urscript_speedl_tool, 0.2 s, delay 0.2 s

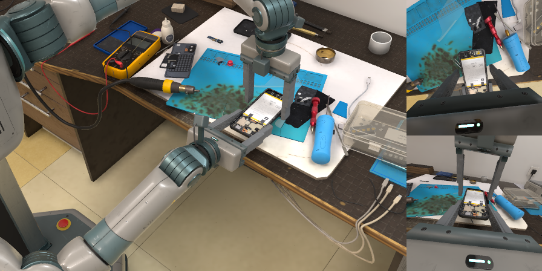R 77 856 859, 61 26 75, 77 0 -63, 76. L 115 843 906, 0 100 0, 78 0 -63, 93. Camera 921, -3 72 69, 100 4 0

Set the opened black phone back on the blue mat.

speedl(in_tool([0.000, 0.000, 0.000, 0.00, 0.00, 0.00]), a=5) # right
rq_move(115) # right
speedl(in_tool([-0.001, -0.004, 0.001, 0.03, -0.01, 0.00]), a=5) # left
rq_move(95) # left
